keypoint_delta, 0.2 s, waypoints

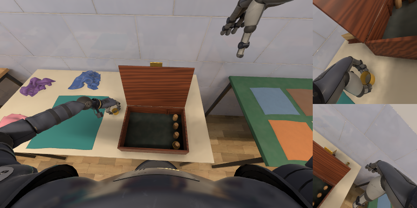R 218 168 325, 0 100 0, 0 0 100, 96, tips 15 -12 123, 21 106 124, 4 106 125, -13 107 122, -28 104 102. L -290 677 379, 0 100 0, -70 0 -71, 35, tips 15 -21 124, 24 -70 125, 6 -72 125, -10 -40 59, -21 -39 54. Base. Head 0 57. Camera 705, 0 84 54, 100 0 0

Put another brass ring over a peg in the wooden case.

R500500500 L499485497510500511490500490t501483496i499509498m500508497r500499498l500499499 B500500500
